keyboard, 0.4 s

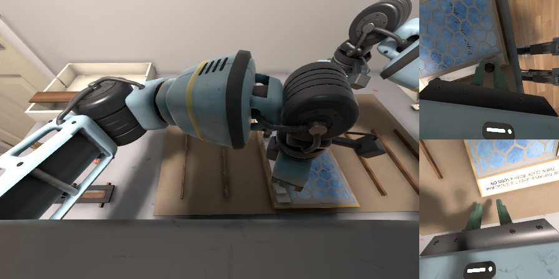R 329 328 354, -1 100 1, -100 -1 -1, 32. L 172 328 110, 23 97 -12, -49 1 -87, 19. Base. Head 0 57. Camera 396, 0 84 54, 100 0 0

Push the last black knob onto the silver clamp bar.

L> f4 x19
